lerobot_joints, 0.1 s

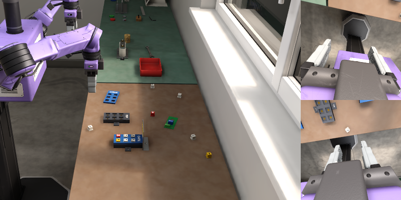R joints 150 53 51 125 -25 -100 88, 378 -191 224, 0 0 -100, 2 -100 0, 49. L joints 139 48 90 127 97 122 -139, 268 118 321, 0 0 -100, 0 -100 0, 94. Torso joints 730. Base. Camera 500 -1512 931, 7 86 -50, 100 -6 5
{"right_j1.pos": 150.4, "right_j2.pos": 52.7, "right_j3.pos": 51.2, "right_j4.pos": 125.4, "right_j5.pos": -24.6, "right_j6.pos": -100.2, "right_j7.pos": 88.1, "right_grip.pos": 52, "left_j1.pos": 139.2, "left_j2.pos": 48.0, "left_j3.pos": 90.5, "left_j4.pos": 127.3, "left_j5.pos": 97.1, "left_j6.pos": 121.8, "left_j7.pos": -138.7, "left_grip.pos": 100, "t1.pos": 729.7, "forward.pos": 0.0, "left.pos": 0.0, "turn_left.pos": 0.0}

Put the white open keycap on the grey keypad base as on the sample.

{"right_j1.pos": 141.5, "right_j2.pos": 53.3, "right_j3.pos": 51.3, "right_j4.pos": 129.9, "right_j5.pos": -36.8, "right_j6.pos": -92.1, "right_j7.pos": 79.6, "right_grip.pos": 38, "left_j1.pos": 139.2, "left_j2.pos": 47.9, "left_j3.pos": 90.4, "left_j4.pos": 127.3, "left_j5.pos": 97.1, "left_j6.pos": 121.7, "left_j7.pos": -138.7, "left_grip.pos": 100, "t1.pos": 729.9, "forward.pos": 0.0, "left.pos": 0.0, "turn_left.pos": 0.0}
